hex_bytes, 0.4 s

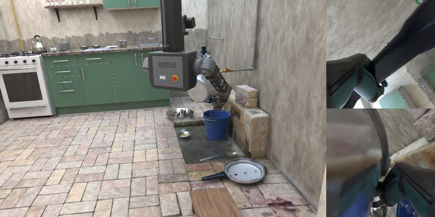R 430 729 2333, -59 14 79, 79 -11 61, 0, tips 8 46 120, 17 47 123, 6 45 63, -10 43 56. L 352 264 2349, -59 -20 79, -81 12 -57, 0, tips 12 -38 120, 23 -45 124, 3 -47 126, -12 -47 122. Base. Camera 1164, -2 32 95, 100 6 0

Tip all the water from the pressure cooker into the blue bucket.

7E87D780F7EC8158C9FFF7F47F88128008008008008008008008008008126D17E98377E58B2FFF8416687397C68F677681B8837A5800800800800800800
